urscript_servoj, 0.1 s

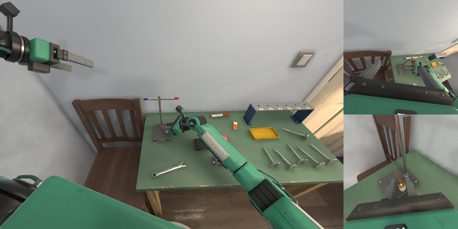R joints 43 1 -56 74 -115 51 -37, 612 217 59, 13 81 -58, 99 -15 1, 27. L joints 3 70 46 129 -91 90 35, 444 455 463, 76 -23 -61, -6 -96 28, 110. Torso joints 645. Camera 132 28 660, 68 22 -70, 31 -95 0
servoj([0.7568, 0.0195, -0.9821, 1.2837, -2.0031, 0.8872, -0.6528]) # right
rq_move(193) # right
servoj([0.0512, 1.2259, 0.8077, 2.2550, -1.5811, 1.5704, 0.6119]) # left
rq_move(0) # left
set_torso([0.645])

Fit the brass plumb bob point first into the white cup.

servoj([0.7568, 0.0190, -0.9831, 1.2825, -2.0030, 0.8887, -0.6526]) # right
rq_move(178) # right
